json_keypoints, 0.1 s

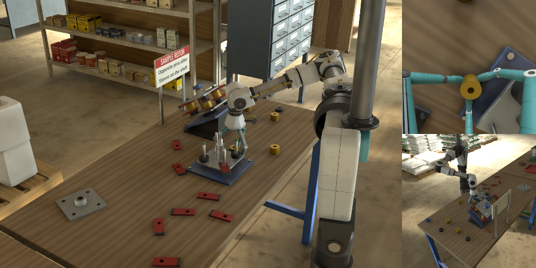R 435 -548 -15, 0 0 -100, 25 97 0, 34, tips 0 -19 167, 22 13 167, -21 12 167. Base. Camera 44 1062 988, 28 -83 -48, -95 -31 -1
{"arm": {"points": [435.2, -548.6, 104.6, 428.3, -573.9, -15.6, 441.8, -522.1, -15.3], "thumb": [0.0, -19.4, 166.8], "index": [22.0, 12.7, 167.1], "middle": [-21.4, 12.2, 167.4]}, "base": [0.0, 0.0, 0.000]}

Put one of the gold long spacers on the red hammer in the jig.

{"arm": {"points": [435.3, -548.6, 107.3, 430.5, -566.2, -12.8, 439.9, -529.9, -12.6], "thumb": [0.0, -3.7, 157.1], "index": [1.4, 1.2, 155.4], "middle": [-0.9, 0.8, 155.5]}}
